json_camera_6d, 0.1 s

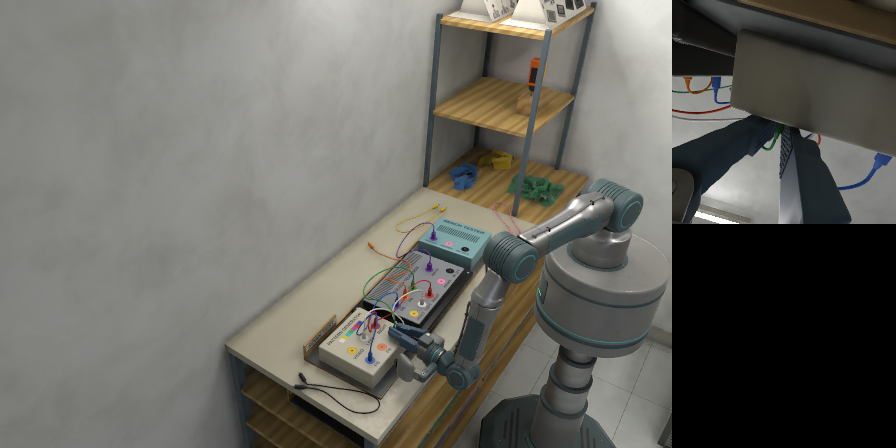R 176 328 1740, -74 -37 57, -68 40 -62, 9. Base. Camera 1325, -2 -83 -55
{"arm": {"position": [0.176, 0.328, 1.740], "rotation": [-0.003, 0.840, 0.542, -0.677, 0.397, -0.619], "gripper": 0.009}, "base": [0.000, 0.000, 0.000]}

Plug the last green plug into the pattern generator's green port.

{"arm": {"position": [0.177, 0.335, 1.744], "rotation": [0.009, 0.842, 0.539, -0.678, 0.402, -0.616], "gripper": 0.016}, "base": [0.000, 0.000, 0.000]}
